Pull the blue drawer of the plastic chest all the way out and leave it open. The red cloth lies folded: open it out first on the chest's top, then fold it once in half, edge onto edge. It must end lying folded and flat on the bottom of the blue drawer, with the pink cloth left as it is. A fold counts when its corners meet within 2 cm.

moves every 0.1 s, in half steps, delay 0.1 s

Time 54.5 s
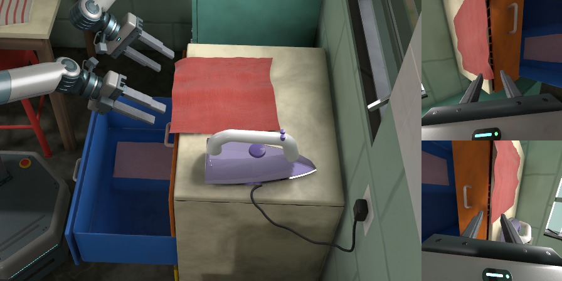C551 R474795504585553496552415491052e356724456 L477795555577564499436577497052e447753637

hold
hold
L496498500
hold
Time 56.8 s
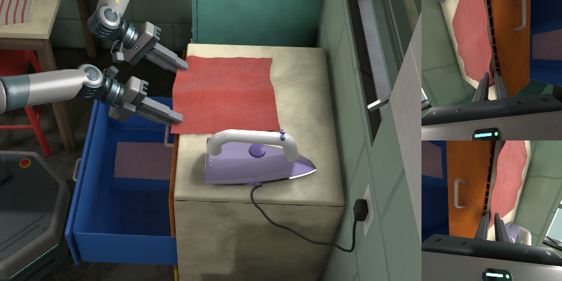C551 R487798502585552496552415498004e361732464 L489799553579562497438579503008e446753639

R492496502 L490490500500500500495
R494494502
L494492500
R494492500 L496492500
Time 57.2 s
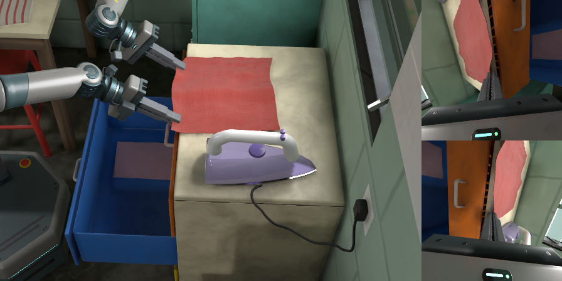C551 R486797503585553496553415498002e361731463 L489798553579562497438579503002e446753639

R496492500 L496490500
R496486500 L498484500
R496482500 L498480500
R496484500
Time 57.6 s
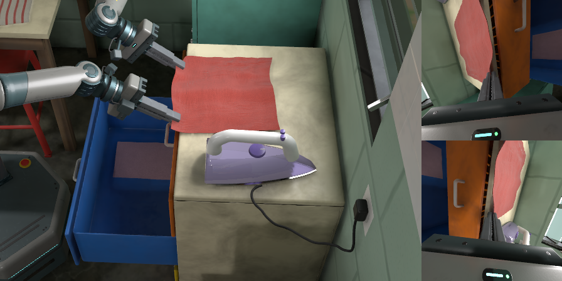C551 R486796503585553496553415498002e361730463 L489796553579562497438579503002e446752639

hold
L496496500
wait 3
R496496500
hold
R490480492500500504500 L490482496500500504500
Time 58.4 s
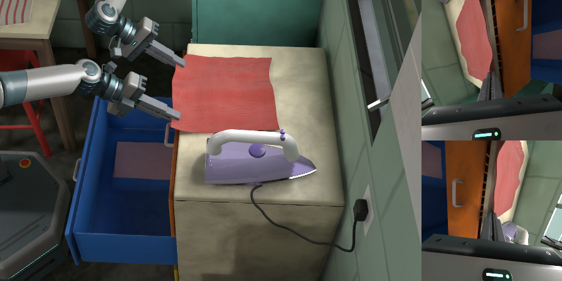C551 R486795503585553496553415498002e361729463 L489795553579562497438579503002e446752639

R480460484500500512500e492462492 L480460488500500510500
R467434473501500522500e484434486 L470434481500500518500
R459420467503500530500e480418490 L461418475501500524500
R453410463503500532500e478414493 L455410471501500526500
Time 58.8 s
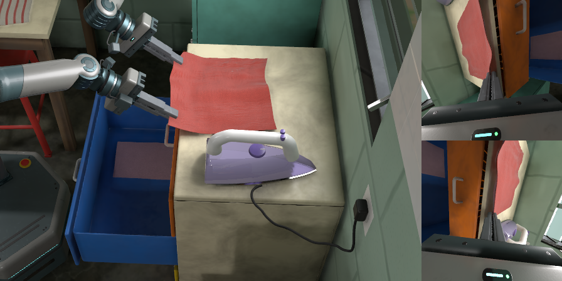C551 R484790500581558495558418498002e359723461 L486790551575566497434575503002e447751637

R451408463503500532500 L453408471503500528500
R451416467501500530500 L453416473503500524500e528472437
R455428471501500526500 L457428475502500520500e525464445
R457440473501500522500 L459438477502498516500
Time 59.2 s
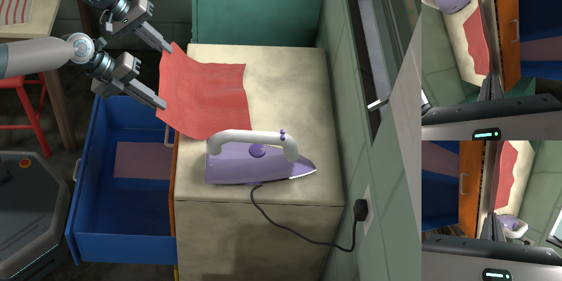C551 R477774494570572497572430497002e354708459 L479775546564577496423564504002e452748627

R455444473500500518500 L457442477502498514500
R451442469500502516500 L453442477500498514500
R447440467500502516500 L449440475500500512500e505410476
R439438465500502516500 L439436471500500514500e503404472
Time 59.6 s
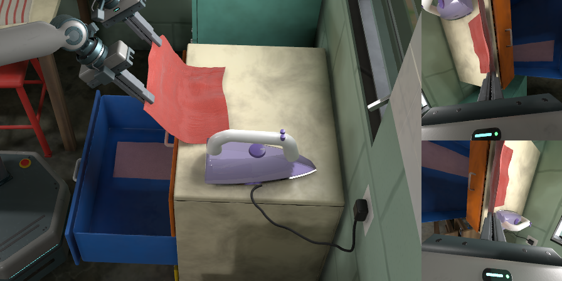C551 R470764490561579497579439497002e350702456 L472765542556582497418557504002e455738620

R429430460500500518500 L429428466502500514500e501394458
R417428454500500520500 L417426460502500516500e499398444
R409428450500500520500 L411426454502500516500e494400436
R405450446500502520500 L407450452502498516500e490406438
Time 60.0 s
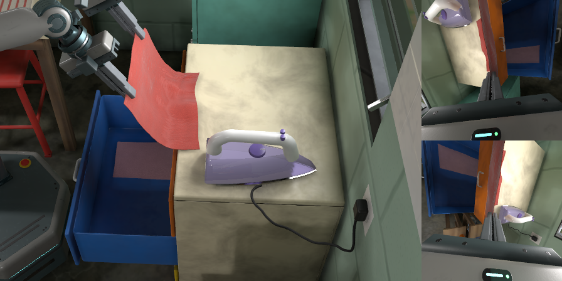C551 R459753484552585498585448496002e344694452 L461753536550587497413550505002e455720613

R405484446498502520500 L405486450500498516500e489422442
R417530450498502518500 L417530456500500514500e489440456
R437568460498502514500 L437568464500500512500e489456472
R457594469500502510500 L457594475e496478480
